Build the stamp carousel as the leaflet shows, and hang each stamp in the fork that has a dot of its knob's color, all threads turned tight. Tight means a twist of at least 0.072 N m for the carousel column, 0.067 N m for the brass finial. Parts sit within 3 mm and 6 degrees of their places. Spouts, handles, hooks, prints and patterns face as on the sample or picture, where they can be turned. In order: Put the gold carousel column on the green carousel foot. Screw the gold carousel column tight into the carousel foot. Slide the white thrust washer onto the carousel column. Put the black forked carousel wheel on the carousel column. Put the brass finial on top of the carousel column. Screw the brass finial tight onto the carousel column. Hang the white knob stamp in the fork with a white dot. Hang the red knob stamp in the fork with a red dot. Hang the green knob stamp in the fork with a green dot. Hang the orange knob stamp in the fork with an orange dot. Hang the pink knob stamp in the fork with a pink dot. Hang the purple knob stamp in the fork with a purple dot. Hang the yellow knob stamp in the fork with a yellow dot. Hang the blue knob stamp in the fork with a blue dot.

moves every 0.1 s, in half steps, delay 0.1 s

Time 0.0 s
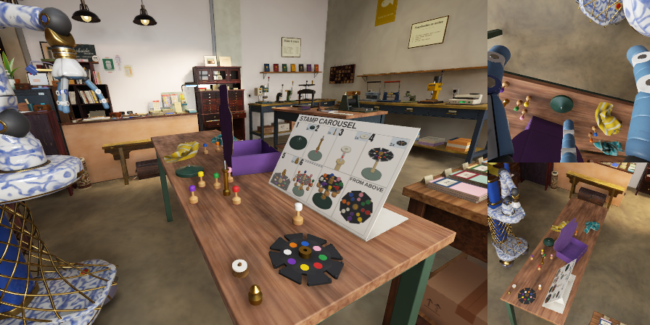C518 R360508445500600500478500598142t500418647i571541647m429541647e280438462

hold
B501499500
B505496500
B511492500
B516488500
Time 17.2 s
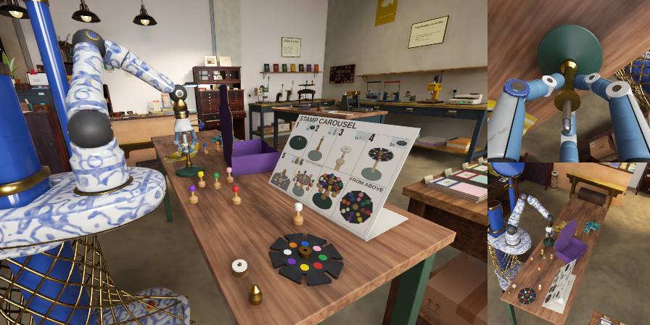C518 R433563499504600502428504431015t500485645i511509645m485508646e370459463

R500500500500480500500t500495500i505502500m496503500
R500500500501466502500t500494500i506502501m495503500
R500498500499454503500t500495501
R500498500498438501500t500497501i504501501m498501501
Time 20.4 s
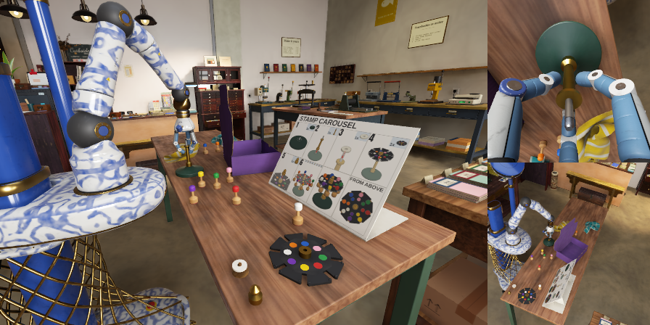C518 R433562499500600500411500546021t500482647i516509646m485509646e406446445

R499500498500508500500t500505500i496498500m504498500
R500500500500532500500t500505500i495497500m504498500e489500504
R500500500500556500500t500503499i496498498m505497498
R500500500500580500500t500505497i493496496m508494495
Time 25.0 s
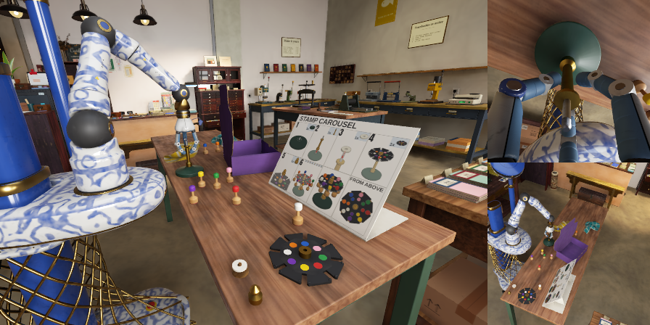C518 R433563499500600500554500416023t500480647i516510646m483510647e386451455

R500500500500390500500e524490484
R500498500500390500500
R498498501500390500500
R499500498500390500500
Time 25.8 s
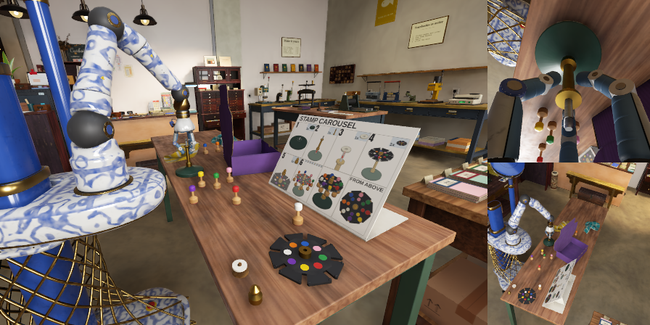C518 R433563499501600500583499556023t500480647i517509646m483510647e396447449

R500500500500390500500
R500500500500390500500
R500500500500390500500
R500500500500390500500e513500495
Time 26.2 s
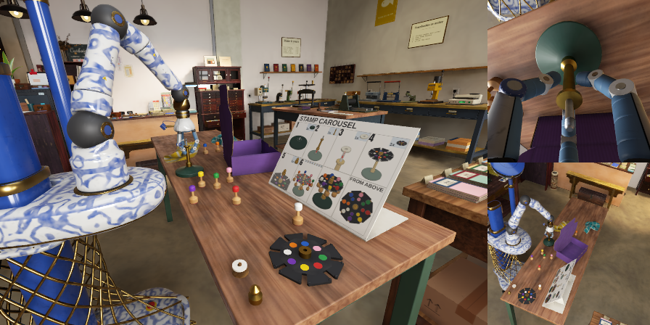C518 R433563499500600500518500598023t500480647i517509646m483510647e401447447

R500500500500390500500
R500498500500390500500
R500498500500392500500
R500500500500406500500
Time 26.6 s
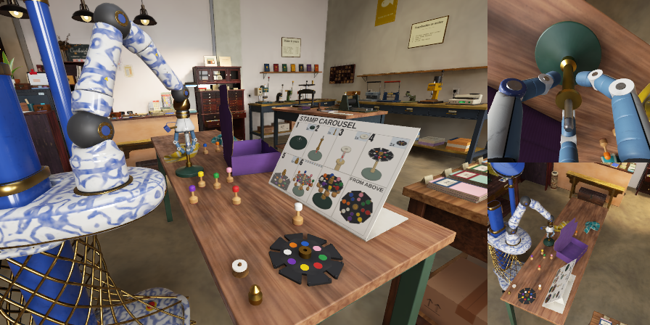C518 R433563499500600500443500582023t500480647i517509646m483510647e404447445

R500500500500424500500t500503500i499499501m503498500
R500500500500452500500t500505500i497498501m505497500
R500498500500476500500t500505500i496498500m505497499
R500498500500494500500t500505500i495497500m505497500
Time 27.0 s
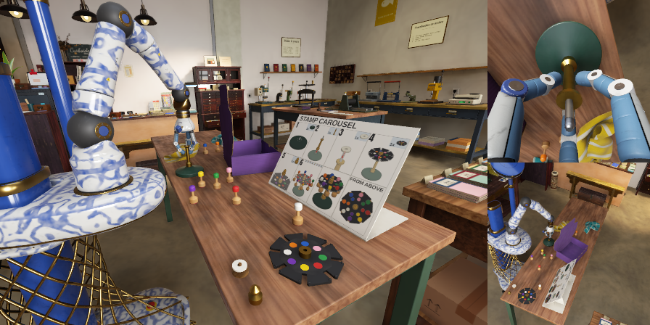C518 R433563499500600500412500547017t500484647i515509647m486508647e406447445

R500500500500508500500t500501499i498499499m502499499
R499500498500530500500t500504498i495497497m506497497
R499500498500554500500t500506497i493496496m508495495
R500500500500580500500
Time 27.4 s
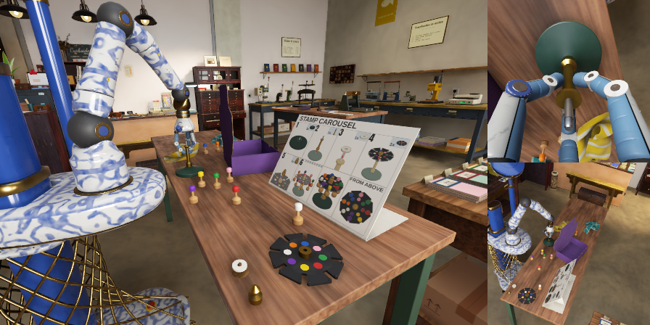C518 R433563499500600500418500558013t500486646i513507646m488508647e405447445

R502500499500598500500i493497496m508494495e480502510
R500498500500604500500t500506497i492496496m509493495
R500498500500606500500t500507496i490496495m510493494
R502500499500606500500m510493494
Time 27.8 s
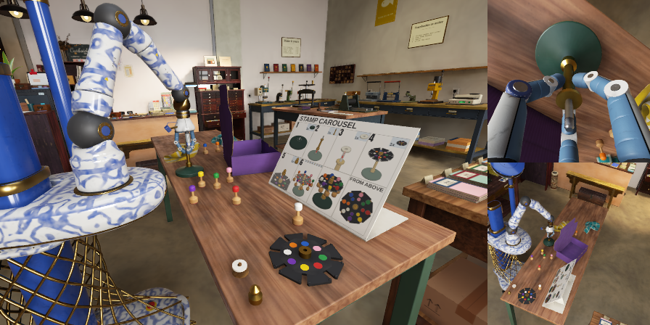C518 R433563499500600500474500596012t500486646i512506646m489507646e401447447

R499500498500606500500
R500498500500606500500t500507497
R500498500500606500500e479502512
R500498500500606500500
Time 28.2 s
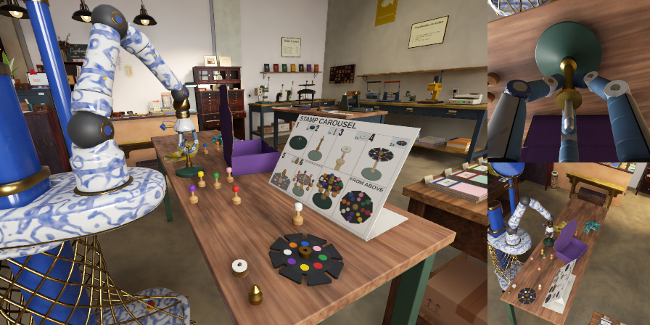C518 R433563499500600500548500588011t500486646i512507646m489507646e398447449

R502500499500606500500
R501500497501606502500
R501498497501606502500
R502498499500606500500e475506514
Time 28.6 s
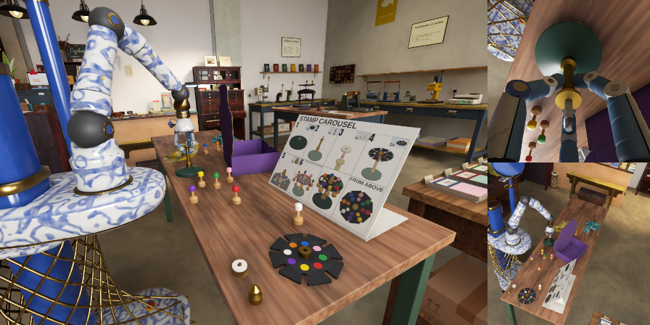C518 R433563499500600500595500530011t500486646i512506646m489507646e394448451

R500500500500606500500
R500500500500606500500m509492494
R502500499500606500500
R502498499500606500500
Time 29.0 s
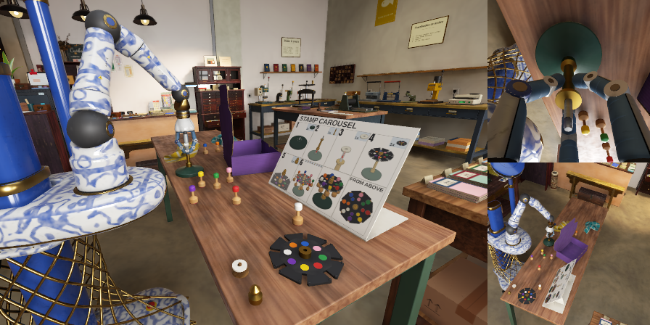C518 R433563499500600500590500456011t500486646i512506646m489506646e389449454

R502500499500606500500e469514519
R502500499500606500500
R500498500497606499500
R502500499498606501500
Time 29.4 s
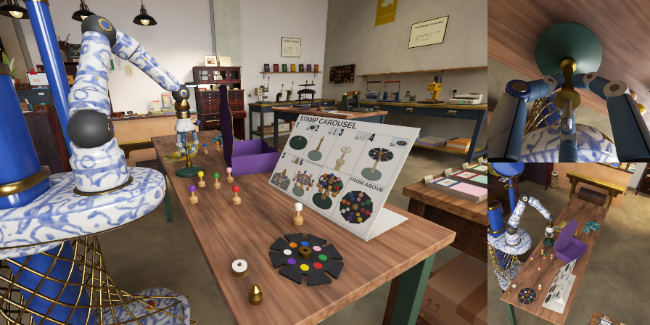C518 R433563499500600500534500406011t500485646i511506646m488506646e383452457

R502500499500606500500
R502500499500606500500t500508496i493496496m511494494
R502500499499604498500
R502500499499590498500e466524522
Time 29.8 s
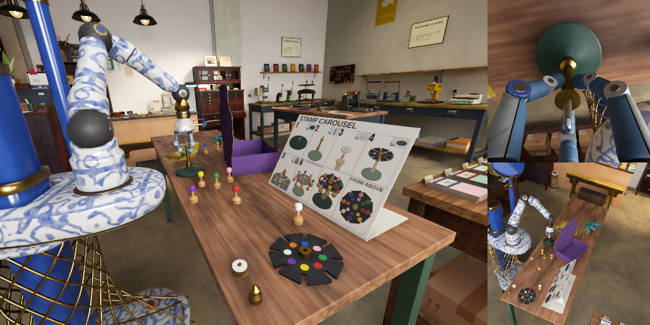C518 R433563499499600500459500409011t500486646i511507646m488506646e376456461

R502500499500570500500
R504500499500540500500
hold
hold
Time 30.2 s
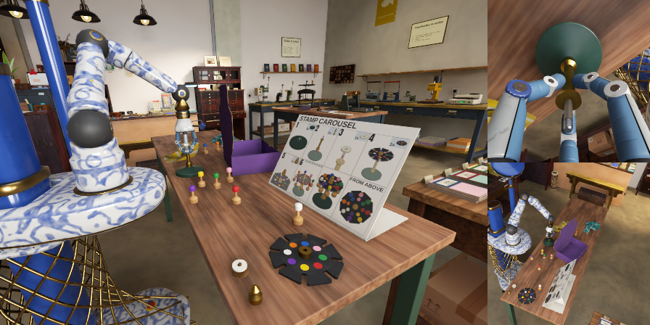C518 R433563499500600500425500434011t500487646i511507646m488507646e373459464

hold
Rt500503498i496497498m506496497
R502498499500494500500t500499500i500499500m501500500
R502498499500484500500i501500500m499500500
R502500499500472500500t500499500i502501500m499501500
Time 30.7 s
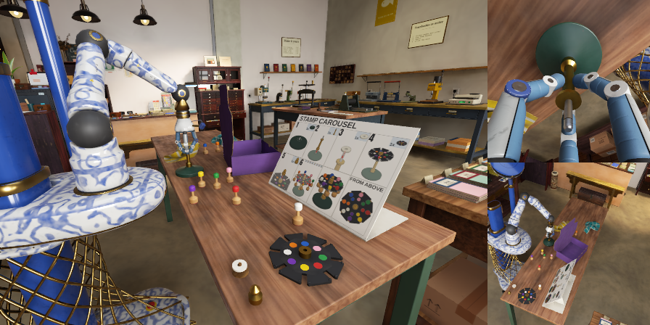C518 R433563499500600500428500431014t500485646i512508646m486508647e373458463

R501500497500450500500t500498500m499501499
R499500498500428500500t500497500i503502500m499501499
R500500500500408500500m498501499
R500500500500396500500m498501500
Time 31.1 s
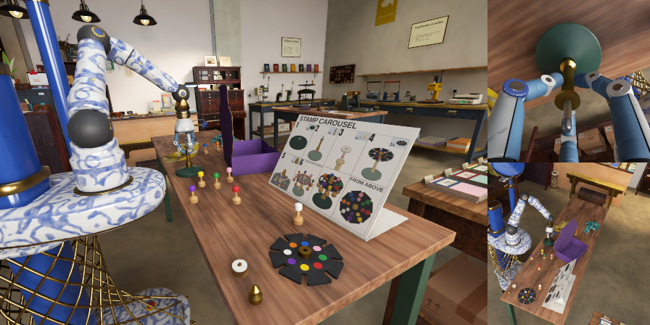C518 R433563499500600500468500405019t500483646i515509646m484509646e378455460

R500498500500390500500t500498500i502501500
R500498500500390500500e527484481
R500500500500390500500t500498501
R498500501500390500500i501500501
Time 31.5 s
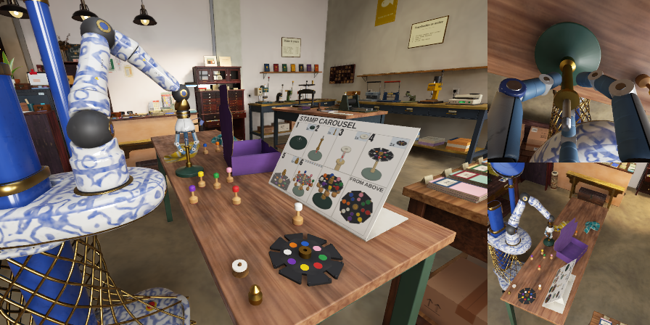C518 R433563499500600500545500411023t500481646i516510646m483509646e385452456

R500498500500390500500m500501500
R500498500500390500500
R500500500500390500500
R500500500500390500500
